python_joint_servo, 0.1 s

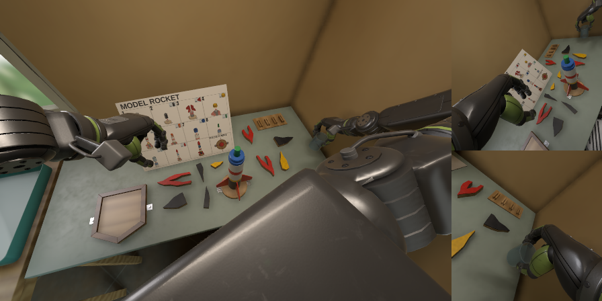R joints 36 114 -97 105 138 8 -30, 217 -615 116, 0 -1 -100, 91 -41 0, 42, tips 15 17 124, 24 74 125, 6 75 125, -10 40 60, -21 40 54. L joints 97 33 -82 130 74 -66 53, 343 -22 353, -2 -7 -100, -62 78 -4, 33, tips 15 -23 125, 24 -70 125, 6 -71 125, -10 -40 66, -22 -39 59. Torso joints 478. Base. Camera 81 -42 674, 46 -31 -83, -56 -83 0
right.servo_j([0.632, 1.983, -1.691, 1.827, 2.405, 0.139, -0.522])
right.gripper.move(0.042)
right.move_thumb(0.015, 0.017, 0.124)
right.move_index(0.024, 0.074, 0.125)
right.move_middle(0.006, 0.075, 0.125)
right.move_ring(-0.010, 0.040, 0.060)
right.move_little(-0.021, 0.040, 0.054)
left.servo_j([1.699, 0.584, -1.440, 2.276, 1.296, -1.146, 0.918])
left.gripper.move(0.033)
left.move_thumb(0.015, -0.023, 0.125)
left.move_index(0.024, -0.070, 0.125)
left.move_middle(0.006, -0.071, 0.125)
left.move_ring(-0.010, -0.040, 0.066)
left.move_little(-0.022, -0.039, 0.059)
torso.move(0.478)
base.move(0.000, 0.000, 0.000)

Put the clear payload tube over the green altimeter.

right.servo_j([0.795, 2.082, -1.667, 1.848, 2.275, -0.094, -0.554])
right.gripper.move(0.027)
right.move_thumb(0.018, 0.051, 0.114)
right.move_index(0.022, 0.056, 0.121)
right.move_middle(0.006, 0.057, 0.120)
right.move_ring(-0.010, 0.041, 0.057)
right.move_little(-0.021, 0.041, 0.052)
left.servo_j([1.699, 0.582, -1.440, 2.275, 1.296, -1.146, 0.918])
left.move_little(-0.021, -0.039, 0.059)
